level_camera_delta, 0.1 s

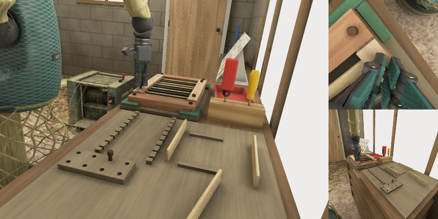R -77 257 954, 0 100 1, -33 -1 94, 8. Base. Camera 344, 3 36 93, 100 -7 0

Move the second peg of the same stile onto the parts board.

R500498501499554500492 B500500500
